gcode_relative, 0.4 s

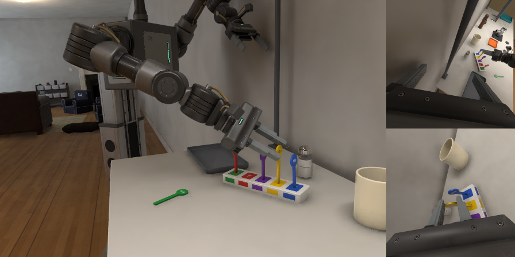R 730 -460 111, 81 24 -53, -21 -74 -64, 29. L 566 -26 359, 66 -38 -65, -48 -87 2, 110. Camera 849 -1117 315, -44 87 -22, 90 44 -5

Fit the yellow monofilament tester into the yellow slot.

T1 G91 G1 X-0.6 Y-0.1 Z-8.9 A0.0 B0.0 C0.0 S24.0
